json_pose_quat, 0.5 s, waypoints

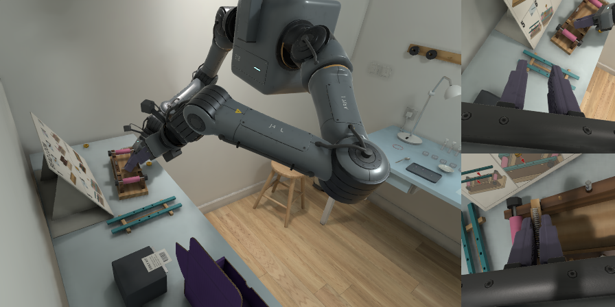R 460 -190 87, 63 25 -74, 1 -95 -32, 11. L 446 150 349, 35 -61 -71, -86 -50 0, 30. Base. Camera 560 805 765, -42 -75 -52, -90 43 10
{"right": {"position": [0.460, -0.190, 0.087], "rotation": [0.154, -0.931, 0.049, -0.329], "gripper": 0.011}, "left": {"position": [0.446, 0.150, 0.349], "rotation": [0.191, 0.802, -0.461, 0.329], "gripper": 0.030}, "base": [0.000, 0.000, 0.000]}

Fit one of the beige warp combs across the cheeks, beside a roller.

{"right": {"position": [0.460, -0.190, 0.084], "rotation": [0.098, -0.938, 0.029, -0.331], "gripper": 0.000}}
